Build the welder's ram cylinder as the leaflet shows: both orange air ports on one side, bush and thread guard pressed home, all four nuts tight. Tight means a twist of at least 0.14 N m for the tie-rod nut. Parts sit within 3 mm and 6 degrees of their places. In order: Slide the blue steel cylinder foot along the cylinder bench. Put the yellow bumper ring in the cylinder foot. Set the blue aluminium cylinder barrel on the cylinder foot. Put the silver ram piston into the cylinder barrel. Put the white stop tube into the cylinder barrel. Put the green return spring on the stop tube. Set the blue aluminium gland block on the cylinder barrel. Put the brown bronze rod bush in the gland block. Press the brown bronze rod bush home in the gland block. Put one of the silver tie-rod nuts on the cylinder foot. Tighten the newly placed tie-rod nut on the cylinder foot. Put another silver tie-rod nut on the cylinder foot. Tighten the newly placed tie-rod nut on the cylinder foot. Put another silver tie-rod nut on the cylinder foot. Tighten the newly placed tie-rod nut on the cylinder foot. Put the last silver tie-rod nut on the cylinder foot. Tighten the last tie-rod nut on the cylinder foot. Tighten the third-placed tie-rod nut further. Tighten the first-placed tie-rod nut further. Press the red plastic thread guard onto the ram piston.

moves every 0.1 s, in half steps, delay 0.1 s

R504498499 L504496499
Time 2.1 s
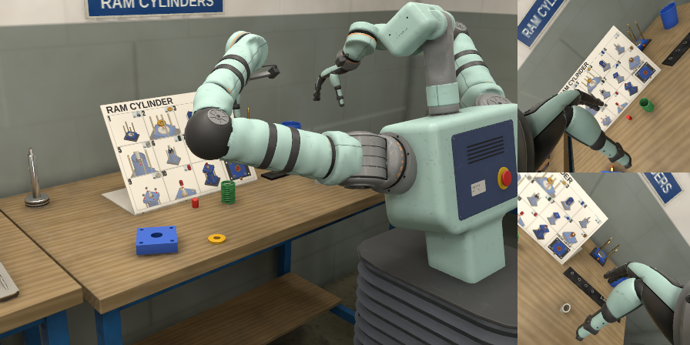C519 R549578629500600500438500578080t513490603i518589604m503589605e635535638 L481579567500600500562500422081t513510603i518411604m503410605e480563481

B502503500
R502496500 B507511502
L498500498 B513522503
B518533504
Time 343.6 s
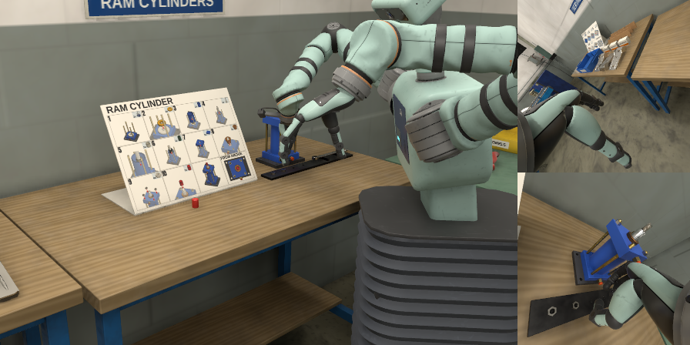C519 R521626660500600500505500600011t514522590i514556591m505536562e558542685 L523567463500600500596500527081t513510603i518411604m503410605e618527451

R502544498498478502500
R502522500498488502500
hold
hold
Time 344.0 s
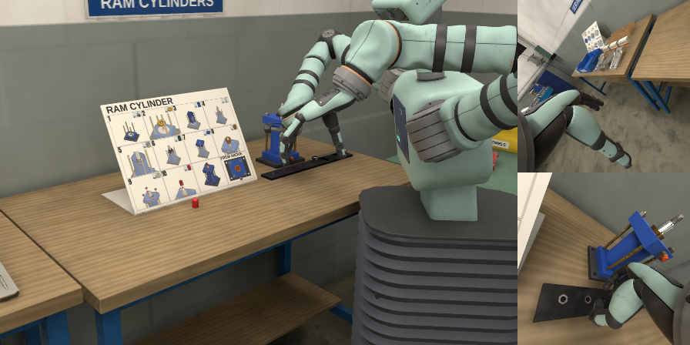C519 R521632660500600500494500600011t514522590i514556591m505536562e557545685 L523567463500600500596500527081t513510603i518411604m503410605e618527451

hold
hold
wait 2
R502520502500504500500
R503540504500506500500
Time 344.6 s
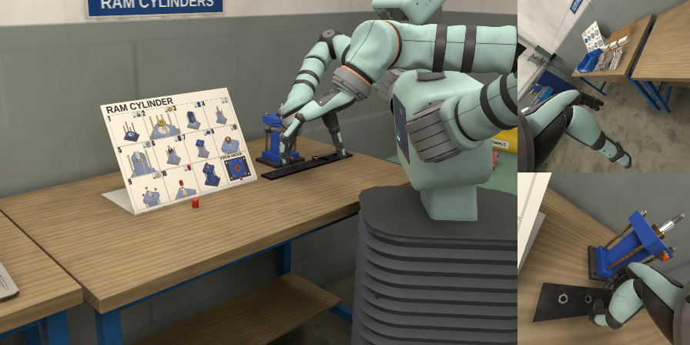C519 R521634660500600500495500600011t514522590i514556591m505536562e556546685 L523567463500600500596500527081t513510603i518411604m503410605e618527451

R501542504
R500534502
R502524502
R504514499
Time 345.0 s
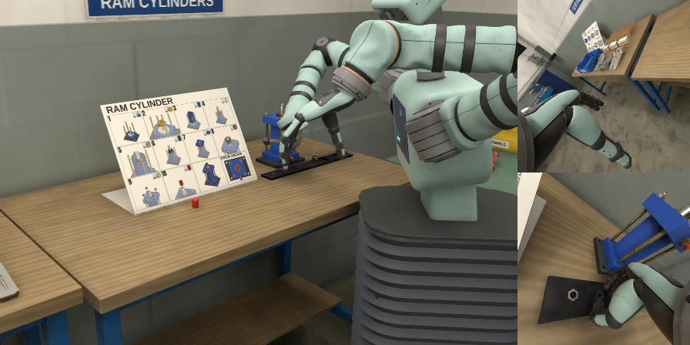C519 R521642660500600500497500600011t514522590i514556591m505536562e553551684 L523567463500600500596500527081t513510603i518411604m503410605e618527451

R504506499
R502502500500500500500i500501501
hold
Rt500499501
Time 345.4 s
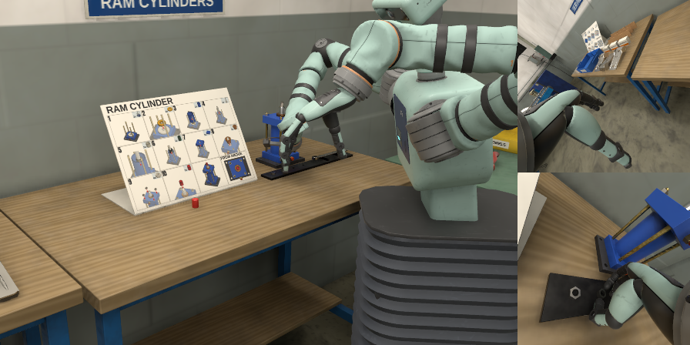C519 R521643660500600500497500600011t514523590i515556591m505536562e553552684 L523567463500600500596500527081t513510603i518411604m503410605e618527451

Rt501502501i500499502
Rt500504500i500496501
hold
Ri500496501
Rt500502500i500496501
Ri500496501
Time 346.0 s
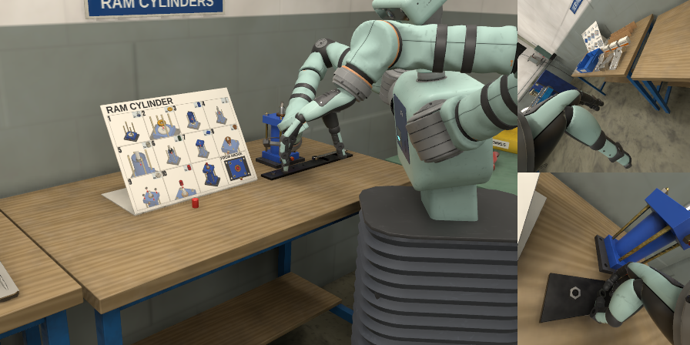C519 R521643660500600500497500600005t514526590i515552591m505536562e553552684 L523567463500600500596500527081t513510603i518411604m503410605e618527451

Rt500502501i500496501
Rt500499500i500500501
Rt501502499i501497499m500500498
R502498500t501505497i501495497m500500497
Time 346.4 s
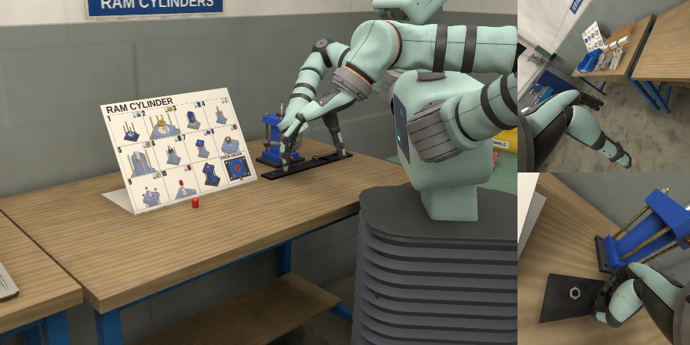C519 R521643660500600500497500600004t514527590i515550591m505536562e553552684 L523567463500600500596500527081t513510603i518411604m503410605e618527451

R502492500t501507497i501494497
R502484500t501508497i501493497m500500497
R502476500m500500497
R502468500i501492497
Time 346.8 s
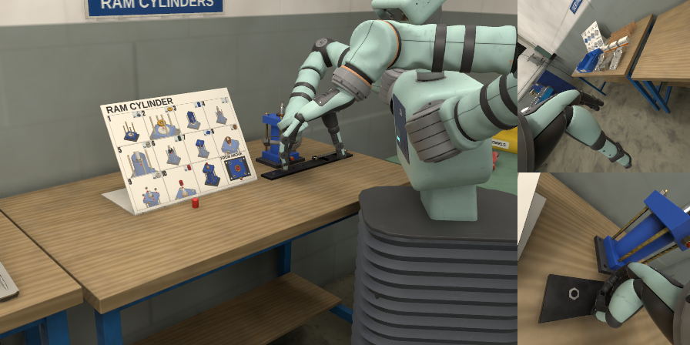C519 R521641660500600500497500600002t515528590i515550591m505536559e554550684 L523567463500600500596500527081t513510603i518411604m503410605e618527451

R502462502m500500497
R502460502
R502462500
R502476500m500500498
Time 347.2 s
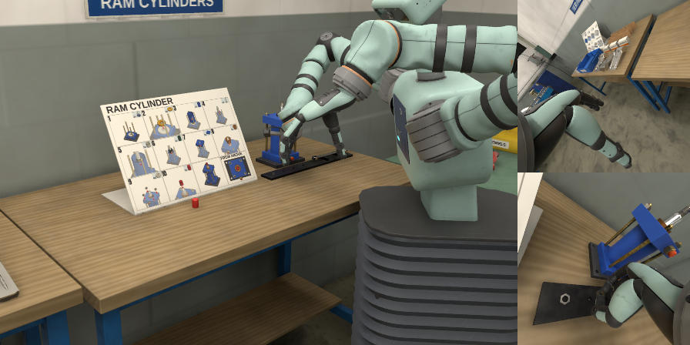C519 R521633660500600500497500600002t515528590i515549592m505536555e557545685 L523567463500600500596500527081t513510603i518411604m503410605e618527451

hold
hold
hold
R502474500500504500500m500501499
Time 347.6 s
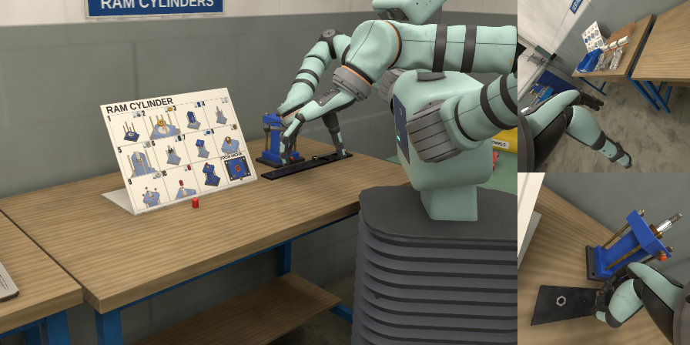C519 R521631660500600500497500600002t515528590i515549592m505536554e558545685 L523567463500600500596500527081t513510603i518411604m503410605e618527451

R502446500500510500500
R502420500500514500500
R502402500500518500500
R500386502500522500500
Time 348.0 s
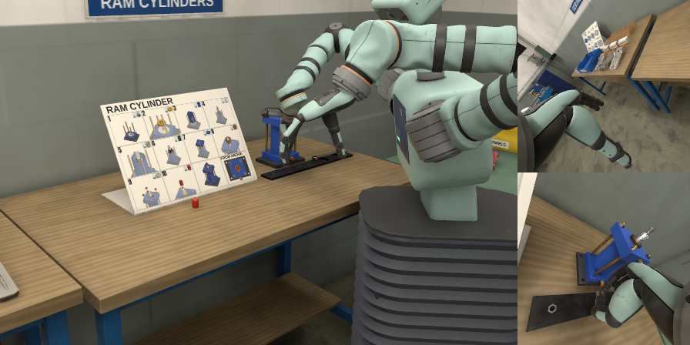C519 R521615660499600500507501600003t515528590i515549591m505537553e563537686 L523567463500600500596500527081t513510603i518411604m503410605e618527451

R501380508502524498500
R502386532502526498500
R502402562500530500500
R502436593500530500500
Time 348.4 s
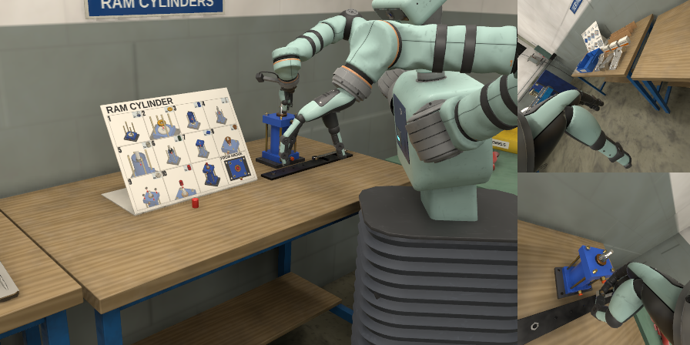C519 R521591667499600499527501596002t515528590i515549591m505537553e574529687 L523567463500600500596500527081t513510603i518411604m503410605e618527451

R501468615502526498500
R500490625502526498500
R502504623502524500500
R503530600504524499500
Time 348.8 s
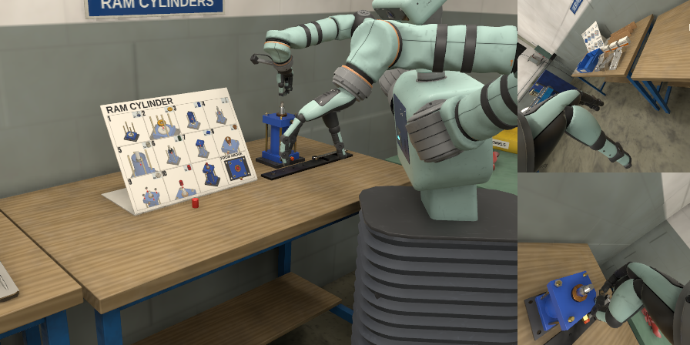C519 R521588693500600498545502589002t515528590i515549591m505537553e582532691 L523567463500600500596500527081t513510603i518411604m503410605e618527451

R503550572504522499500
R503552540504516501500t500507497i502492495
R502542514504512501500
R503522504
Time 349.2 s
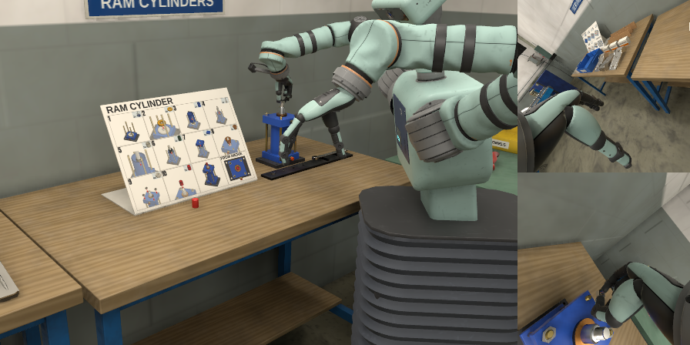C519 R521599703500600500557500582003t515528590i516549591m505537553e579536692 L523567463500600500596500527081t513510603i518411604m503410605e618527451

hold
hold
hold
hold
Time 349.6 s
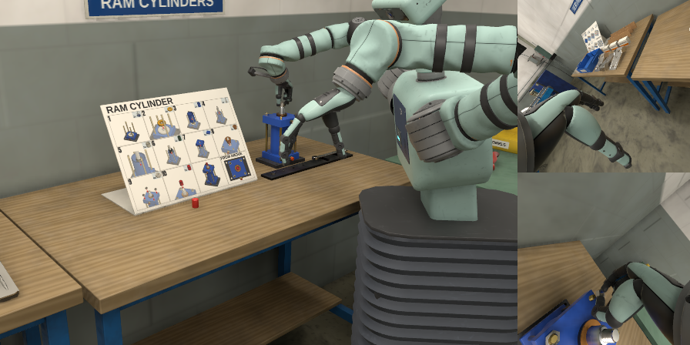C519 R521600703500600500557500582002t514528590i516549591m505537553e579537692 L523567463500600500596500527081t513510603i518411604m503410605e618527451

hold
hold
R500502498498498500500
R500506498
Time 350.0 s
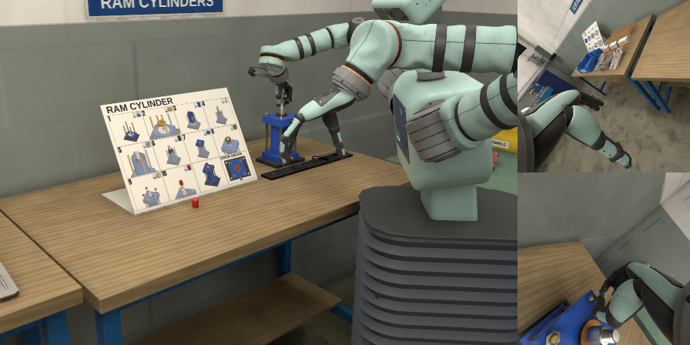C519 R521600703500600500557500582002t514528590i516549591m505537553e579537692 L523567463500600500596500527081t513510603i518411604m503410605e618527451

R502506500500498500500
R502506500
R502506500
R502504500
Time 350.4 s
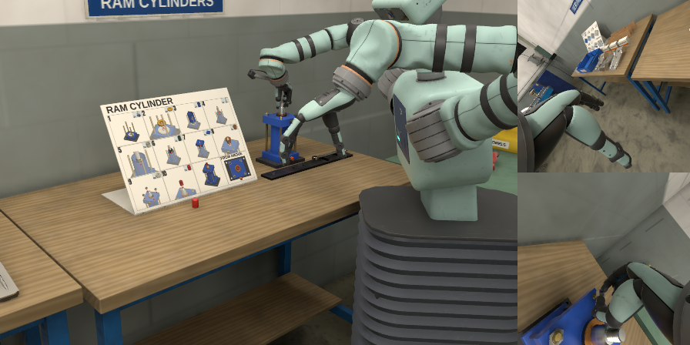C519 R521602703500600500556500583002t514528590i516549591m505537553e579537692 L523567463500600500596500527081t513510603i518411604m503410605e618527451

R502502500
R502502498
R502502498
R502500500
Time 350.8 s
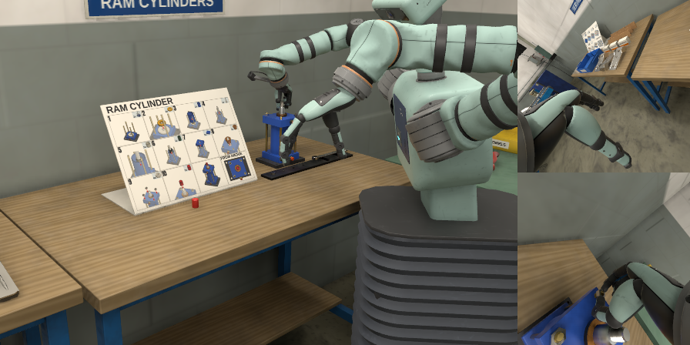C519 R521604703500600500556500583002t514528590i516549591m505537553e578538692 L523567463500600500596500527081t513510603i518411604m503410605e618527451

R502500500
hold
hold
Rt502507497
hold
hold
R500496498
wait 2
Rt502505498i500494497
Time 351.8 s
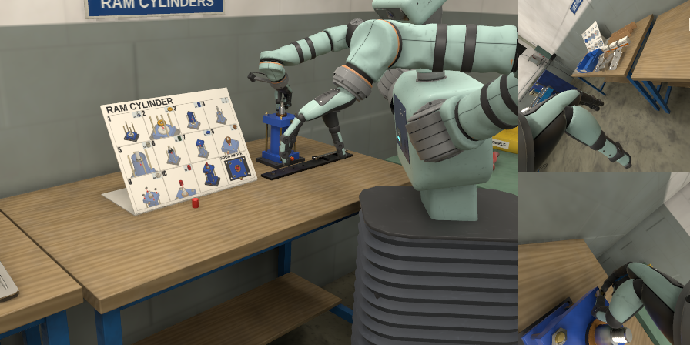C519 R521604703500600500556500583002t514528590i516549591m505537553e578538692 L523567463500600500596500527081t513510603i518411604m503410605e618527451

R502496498500506500500t502504499i500495498
R501496496500536500500t502503499i500496498
R499496496500570500500
R499496496500590500500t501502499i501497498
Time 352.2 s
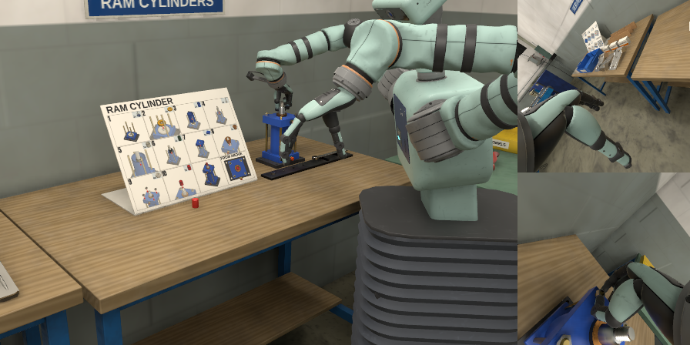C519 R521604703500600499577501564003t515528590i515549591m505537553e573538691 L523567463500600500596500527081t513510603i518411604m503410605e618527451

R499496496502598500500m500500501
R500496498502602500500i500497499
R500496498500602500500m500500502
R500496498500602500500t500503499i500496498m500500501
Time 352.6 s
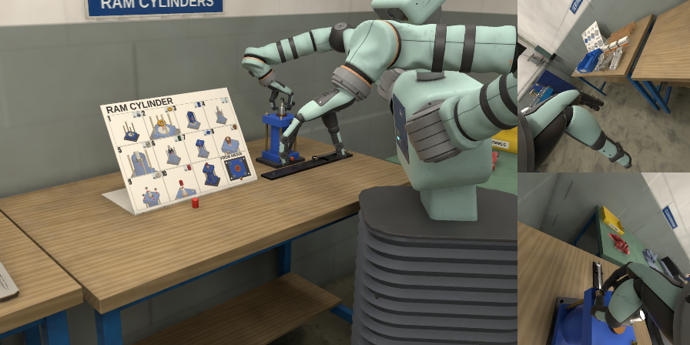C519 R520604702500600500600500492003t516527590i515549591m505537554e565541689 L523567463500600500596500527081t513510603i518411604m503410605e618527451

R500498498500600500500
R500498500500600502500t500504499
R500498500500600502500
R500496502500594500500
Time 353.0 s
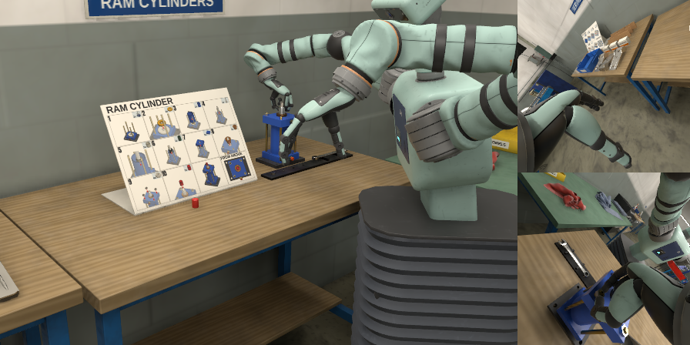C519 R519604702500600501566500425003t515527591i515548591m505537554e568548692 L523567463500600500596500527081t513510603i518411604m503410605e618527451

R500496502500580500500
R502498500500546502500
R504498499498516502500
hold
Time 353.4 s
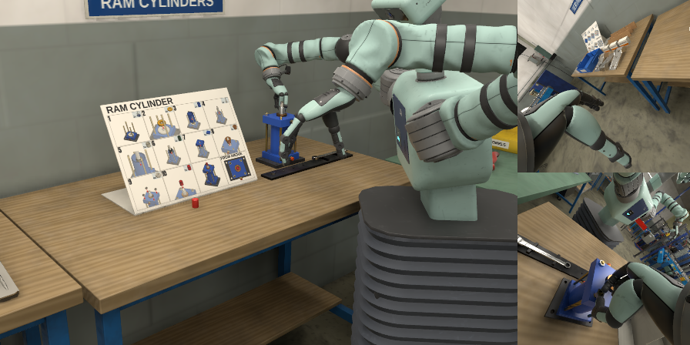C519 R519604702501600500532500405003t514527591i515548590m505537554e573550694 L523567463500600500596500527081t513510603i518411604m503410605e618527451

Ri500498500
Rt502502499i500499500
R506498501t501501500
R508500501502492502500t500499500i500501500
R508502501502462502500t500499500i500501499
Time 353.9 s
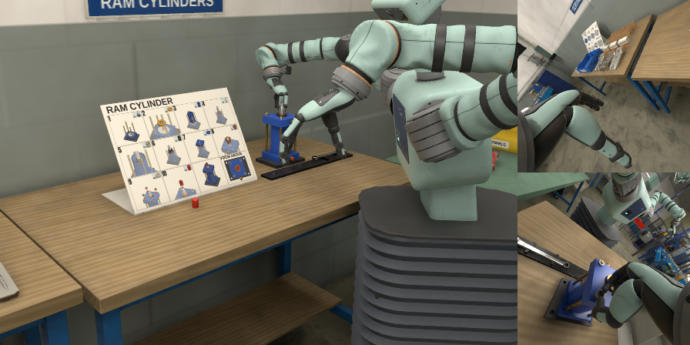C519 R519604702500600499532499405003t513527591i515548591m505537554e574550695 L523567463500600500596500527081t513510603i518411604m503410605e618527451

R506500501502430502500t501498500i500502500
R504498499500410500500t501498500i500502499
R502498498500400500500t500495501i499505500m500500501
R502496498502396500500t500497500i499506500m500499504
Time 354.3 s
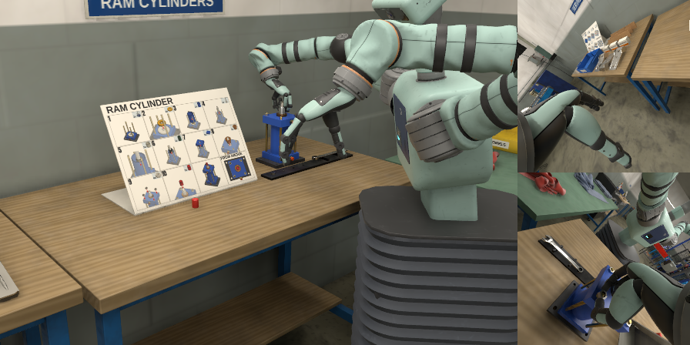C519 R520604703500600499576500436007t514524591i515551591m505537554e566547691 L523567463500600500596500527081t513510603i518411604m503410605e618527451

R504496497502394500500m500500505
R506496499502394500500t501501499i500502501m500500505
R506496499502396500500m500500504
R504496499500396500500
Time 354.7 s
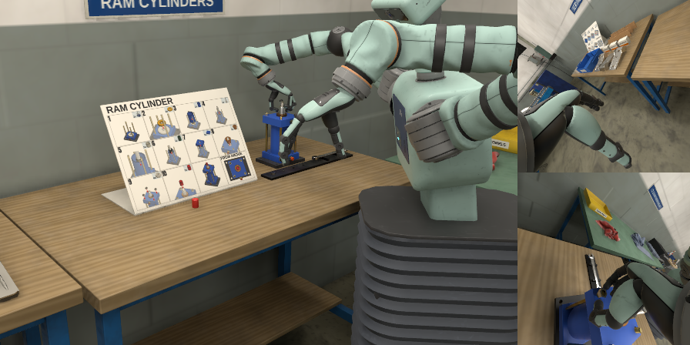C519 R520604703499600500600501510012t514522591i515556591m505537560e567541689 L523567463500600500596500527081t513510603i518411604m503410605e618527451

R502496502500398500500m500500502
R502498502500408500500
R502498500500422500500
R502496500500454500500
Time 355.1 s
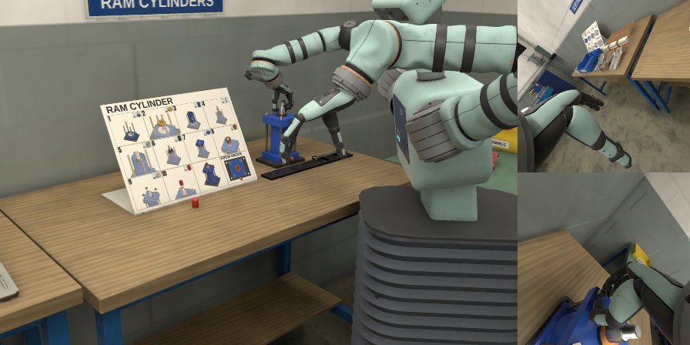C519 R520604703500600500567500575011t514523590i515556592m505537562e577539692 L523567463500600500596500527081t513510603i518411604m503410605e618527451

R502496500500484500500
hold
R502498500
hold
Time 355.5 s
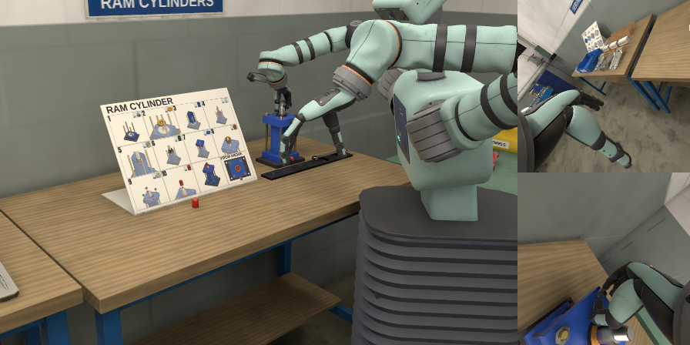C519 R520604703500600500555500583011t514523590i515556592m505537562e578539693 L523567463500600500596500527081t513510603i518411604m503410605e618527451

hold
hold
R504496501
hold
R502498500
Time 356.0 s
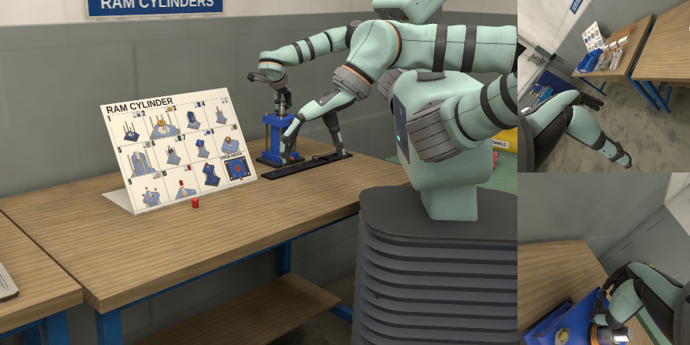C519 R521604703500600499556500583011t514523590i515556592m505537562e578539693 L523567463500600500596500527081t513510603i518411604m503410605e618527451

hold
hold
R502496500500536500500
R502496498500572500500
R499498496500584500500
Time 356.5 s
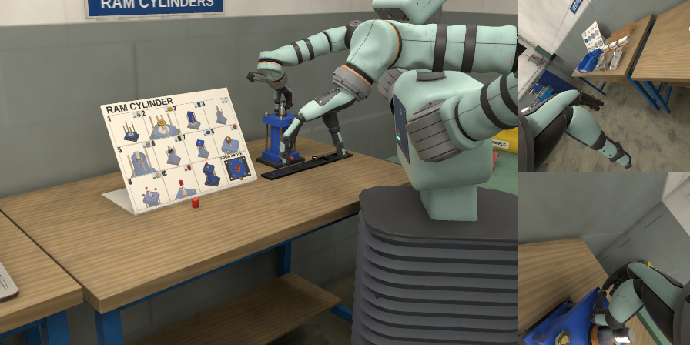C519 R521604703500600499571500571011t514523590i515556592m505537562e573539691 L524567463500600500596500527081t513510603i518411604m503410605e618527451

R500498498502578500500
R502496500502548500500
hold
hold
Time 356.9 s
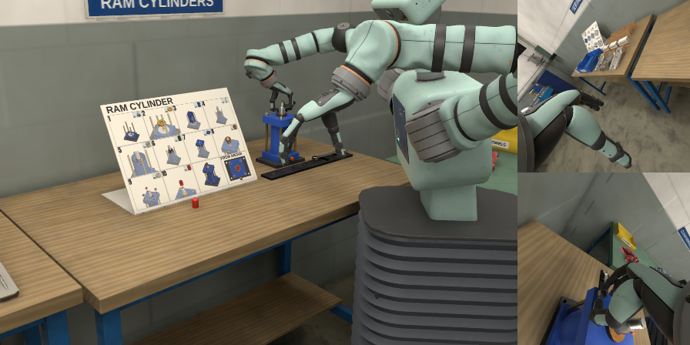C519 R520604703500600500595500532011t514523590i515556592m505537562e568540690 L523567463500600500596500527081t513510603i518411604m503410605e618527451

hold
R502498500500500500500t500503500i500497500
Rt500505500i500495500
Ri500495500
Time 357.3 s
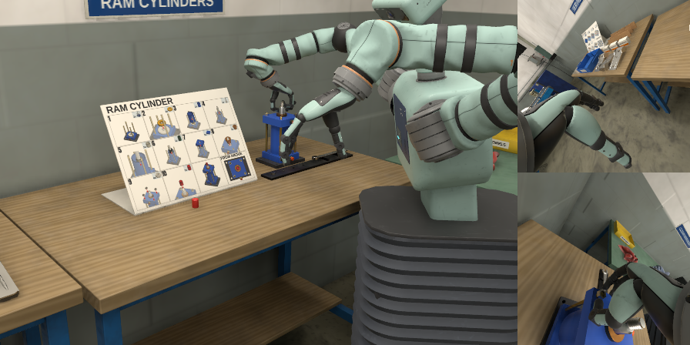C519 R521604703500600500595500532009t515524590i515555592m505537562e568540690 L523567463500600500596500527081t513510603i518411604m503410605e618527451

R502496500500506500500i500496500
R502496498500532500500
R502498498500560500500t500500498i500497498
R500498500500578502500t501508495i502490494m500500498
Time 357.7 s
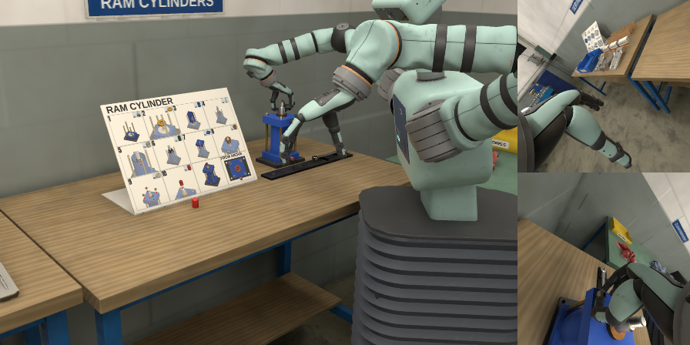C519 R520604703500600500599500516004t514527591i515551592m505537562e566542689 L523567463500600500596500527081t513510603i518411604m503410605e618527451

R500498500500586502500t502514492i503485490m500500497
R500496500500588500500i503486492
R502496500500588500500t502513494i502487493m500500497
R502496500500582500500t502511496i501489495
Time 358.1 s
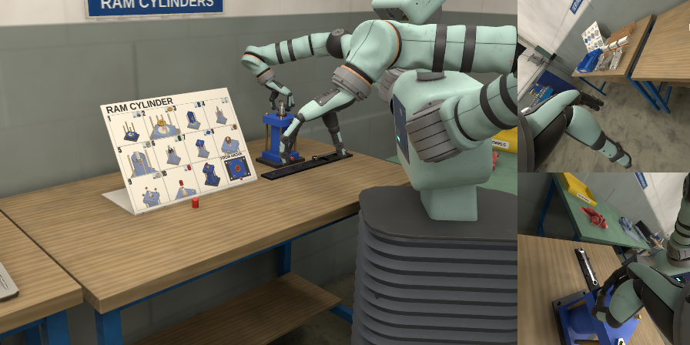C519 R520604703500600501588500452001t514528589i516548590m505537559e566547691 L523567463500600500596500527081t513510603i518411604m503410605e618527451

R502496500498570500500t502507497i501493497m500500497
R502496500498542502500t502502499i498497499
R504496501500514502500t502498500i495501500m500500497
Ri497501500m500500499
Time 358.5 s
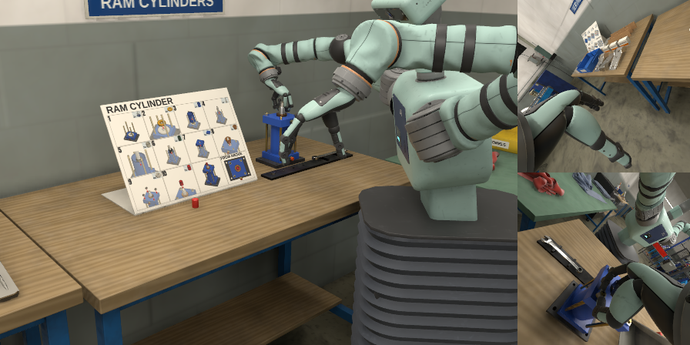C519 R520604703500600500560500420003t514527590i517548591m505537556e569550693 L523567463500600500596500527081t513510603i518411604m503410605e618527451

Ri499500500m500500502
Rt501501500m500500502
Rt500501500m500500501
R502498500500494500500t499500500i501500500m500500498
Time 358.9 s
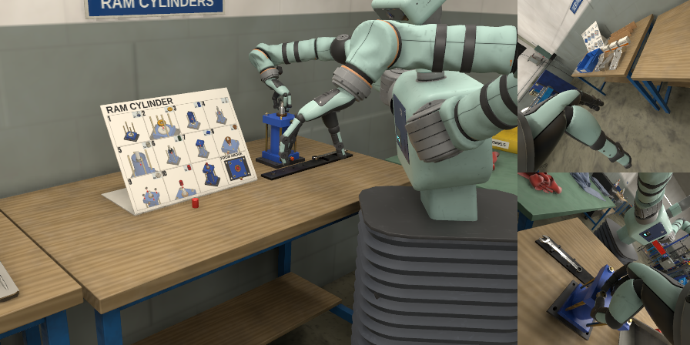C519 R520604703500600500560500420005t514526590i515549592m505537557e569550693 L523567463500600500596500527081t513510603i518411604m503410605e618527451

R504498497500470500500t499499500i500501500
R504498497500442500500t500498500i500502500m500500499
R502496498500426500500t500497500i500503500
R502496498500418500500t500495500i500504500
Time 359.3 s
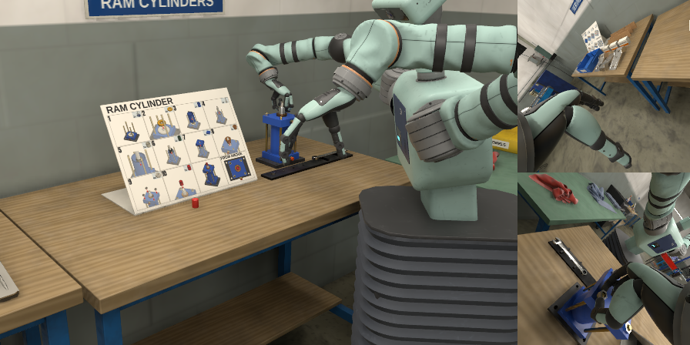C519 R520604703500600500581500442007t514525590i515551592m506537555e566547691 L523567463500600500596500527081t513510603i518411604m503410605e618527451

R504496499500414500500t500498500i499505500m500500503
R506496499502414500500m500500505
R504496499502420500500m500500505
R502496500500432500500m500500504
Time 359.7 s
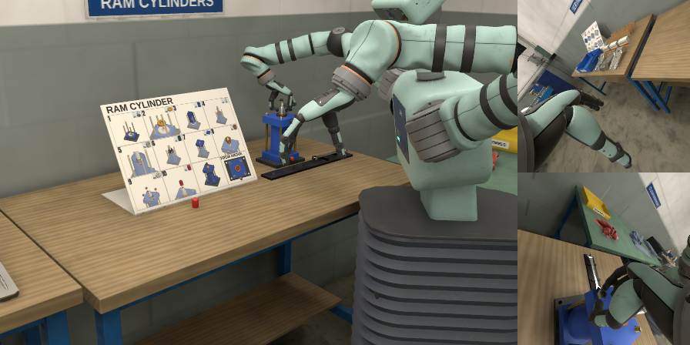C519 R520604703500600500600500503012t514522590i515556592m506537559e567542689 L523567463500600500596500527081t513510603i518411604m503410605e618527451

R502496500500462500500
R502498498500488500500
R502498500
Rm500500501
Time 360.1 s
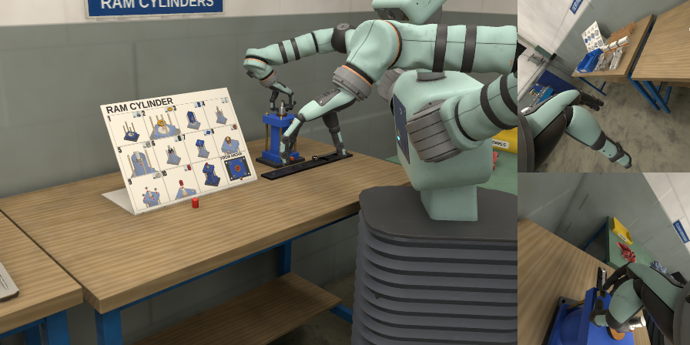C519 R520604703500600500596500528012t514522590i514556592m506537562e568541690 L523567463500600500596500527081t513510603i518411604m503410605e618527451

Rt501502500i501497500
R502498500500496500500t501505500i501495500
R502498500500492500500
R502496498500494500500i500496500
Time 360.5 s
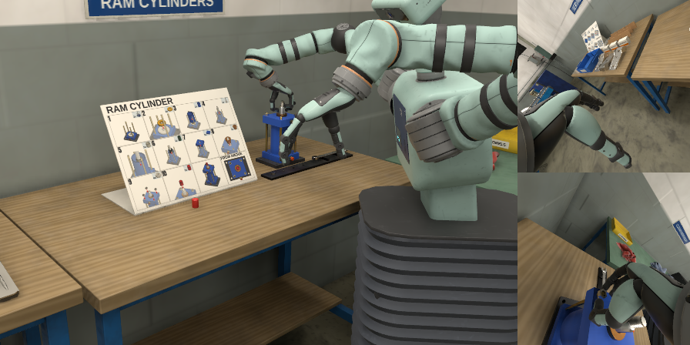C519 R520604703500600500595500530007t514525590i515553592m505537562e568541690 L523567463500600500596500527081t513510603i518411604m503410605e618527451

R502496498500504500500
R502496500500530502500t500502500
R502498500500558502500
R500498500500578500500t500500499i501496498
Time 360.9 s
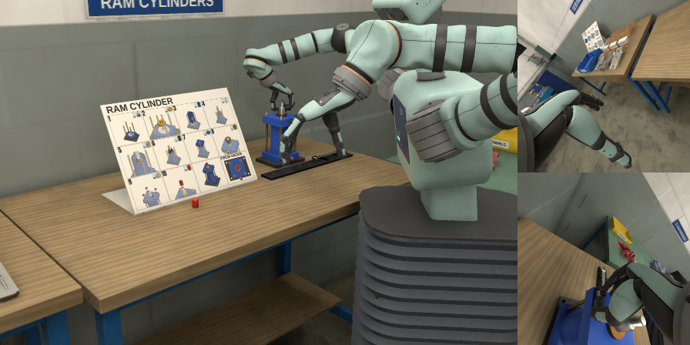C519 R520604703499600500599501516004t515527590i515551592m506537563e567542689 L523567463500600500596500527081t513510603i518411604m503410605e618527451

R500498500500586500500t501508496i502490495m500500498
R502498500500590500500t502514492i503485490m500500497
R502496500500588500500t502512494i502488493
R500496500500582500500t502511495i502489495m500500497
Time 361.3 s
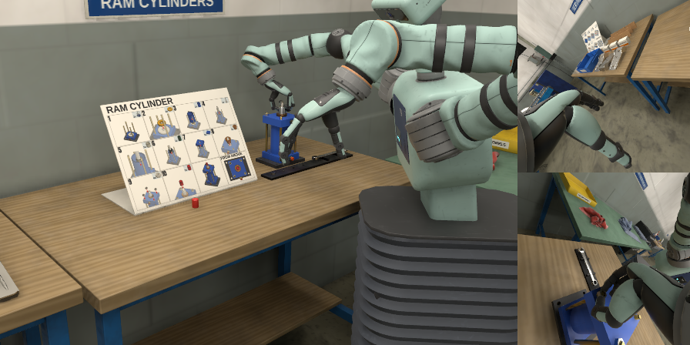C519 R520604703500600500588500452001t514528589i516548590m506537560e566547691 L523567463500600500596500527081t513510603i518411604m503410605e618527451

R502496500500570500500t502507497i500492497m500500497
R502496500500542502500t502503499i499496499
Rt501502499i501497499m500500497
hold
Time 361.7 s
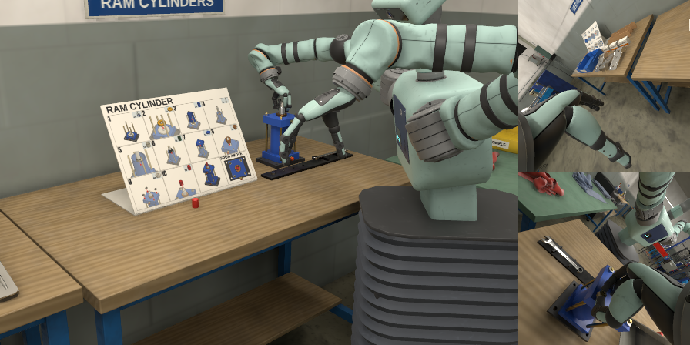C519 R520604703500600500560500420002t515527590i515548592m506537557e569550693 L523567463500600500596500527081t513510603i518411604m503410605e618527451

Rt500501499i500498499
Ri500499499
Rt501501500m500500502
Rt500501500i500499500m500500501
Rt500501500i500499500m500500499
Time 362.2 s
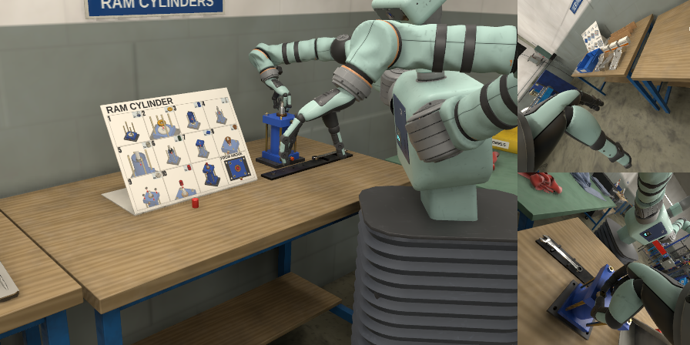C519 R520604703500600500560500420004t515526590i515549592m506537557e569550693 L523567463500600500596500527081t513510603i518411604m503410605e618527451

R504498499500482500500t500499500i500501500m500500499
R504498499500454500500t500498500i500501500
R502496498500434500500t500497500i500502500
R502496498500422500500t500497500i500503500
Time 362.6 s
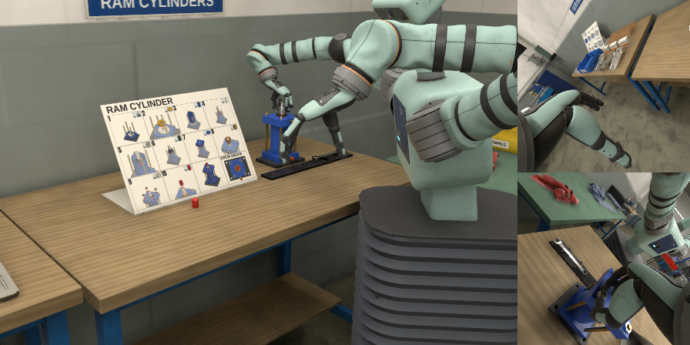C519 R520604703500600500582500442006t515525590i515551592m506537555e566548691 L523567463500600500596500527081t513510603i518411604m503410605e618527451

R504496497500414500500t500497500i500506499m500500503
R504496499500412500500t500499500m500500505
R504496499500418500500i499503500m500500505
R504496499502426500500m500500504
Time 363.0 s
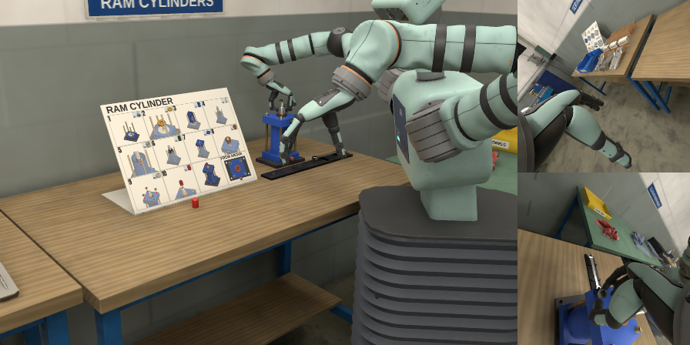C519 R520604703500600500600500504011t514522590i515556591m506536560e566543689 L523567463500600500596500527081t513510603i518411604m503410605e618527451

R504498499502446500500
R502498500500476500500
hold
R500496500500500500500
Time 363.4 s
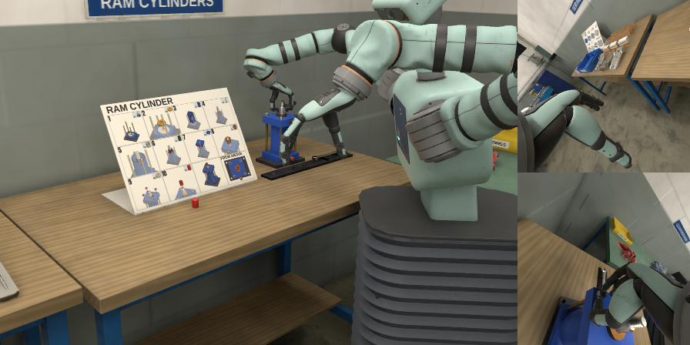C519 R520604703500600500596500528011t514523590i514556592m506536562e568541690 L523567463500600500596500527081t513510603i518411604m503410605e618527451

hold
hold
R504498497500506500500t500505501i501495500
R504498497500512500500
